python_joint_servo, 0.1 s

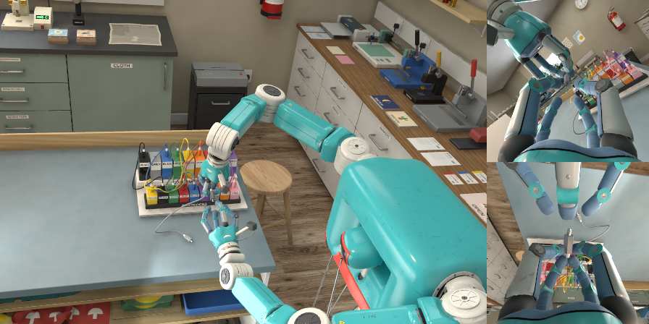R joints 80 73 -66 110 91 -103 94, 432 -345 240, 2 -23 -97, 77 -62 16, 9, tips 0 -14 122, 15 0 122, 0 8 119, -9 0 119. L joints 69 -2 -82 58 -130 -31 -70, 426 -279 219, 8 -96 25, -100 -8 0, 31, tips 0 22 123, 22 0 123, 0 -22 123, -22 0 123. Torso joints 511. Base. Camera 710 752 1123, -26 -78 -56, -97 23 12
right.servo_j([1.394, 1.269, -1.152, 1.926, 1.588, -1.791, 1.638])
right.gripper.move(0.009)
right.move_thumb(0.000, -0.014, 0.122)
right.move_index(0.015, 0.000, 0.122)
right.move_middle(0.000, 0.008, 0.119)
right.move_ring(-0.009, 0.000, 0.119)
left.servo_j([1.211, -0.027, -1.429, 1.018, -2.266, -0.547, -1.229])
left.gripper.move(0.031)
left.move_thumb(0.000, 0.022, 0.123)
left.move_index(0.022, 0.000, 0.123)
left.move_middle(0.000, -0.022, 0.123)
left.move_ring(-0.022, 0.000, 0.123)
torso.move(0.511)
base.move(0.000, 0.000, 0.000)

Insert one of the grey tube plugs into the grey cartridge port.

right.servo_j([1.369, 1.257, -1.120, 1.923, 1.643, -1.735, 1.631])
right.gripper.move(0.000)
right.move_thumb(0.000, -0.006, 0.118)
right.move_index(0.000, 0.000, 0.114)
right.move_middle(0.000, 0.001, 0.115)
right.move_ring(-0.001, 0.000, 0.115)
left.servo_j([1.214, -0.026, -1.432, 1.014, -2.270, -0.552, -1.231])
left.move_index(0.021, 0.000, 0.123)
